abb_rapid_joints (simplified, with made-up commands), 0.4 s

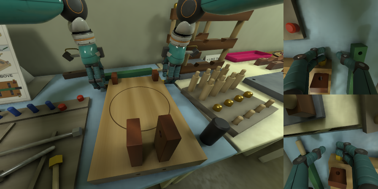R joints 81 41 -78 80 73 -67 -129, 564 -108 33, 22 6 -97, -96 -14 -23, 26, tips 0 -22 145, 12 21 147, -12 20 146. L joints 67 42 -57 79 73 -86 -125, 526 165 28, 0 -6 -100, 99 14 -1, 27, tips 0 22 145, 12 -21 146, -12 -22 147. Torso joints 480. Base. Head 0 40. Camera 193 0 244, 77 0 -64, 0 -100 0
T_ROB_R: MoveAbsJ [80.8,40.8,-78.5,80.5,73.4,-67.2,-129.2], v10, fine, tool0;
T_ROB_R: g_MoveTo 25.7;
T_ROB_R: Set_thumb [0.0,-22.2,145.3];
T_ROB_R: Set_index [11.5,21.4,146.9];
T_ROB_R: Set_middle [-11.5,19.6,146.0];
T_ROB_L: MoveAbsJ [67.3,42.0,-56.8,79.4,72.6,-86.2,-125.4], v10, fine, tool0;
T_ROB_L: g_MoveTo 26.9;
T_ROB_L: Set_thumb [0.0,22.3,145.2];
T_ROB_L: Set_index [11.5,-21.4,146.2];
T_ROB_L: Set_middle [-11.5,-21.9,146.7];
Set_torso [479.9];
Set_base [0.0,0.0,0.0];
Set_head [0.1,40.0];

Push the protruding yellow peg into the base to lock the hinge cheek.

T_ROB_R: MoveAbsJ [80.4,41.4,-78.0,81.2,74.0,-66.5,-129.5], v10, fine, tool0;
T_ROB_R: g_MoveTo 29.2;
T_ROB_R: Set_thumb [0.0,-22.1,145.2];
T_ROB_R: Set_index [11.5,21.3,146.9];
T_ROB_R: Set_middle [-11.5,26.5,147.9];
T_ROB_L: MoveAbsJ [67.0,42.1,-56.4,80.0,72.7,-85.3,-124.6], v10, fine, tool0;
T_ROB_L: Set_thumb [0.0,22.0,145.2];
T_ROB_L: Set_index [11.5,-21.5,146.0];
T_ROB_L: Set_middle [-11.5,-21.0,147.3];
Set_base [0.0,-0.1,0.0];
Set_head [0.1,39.9];
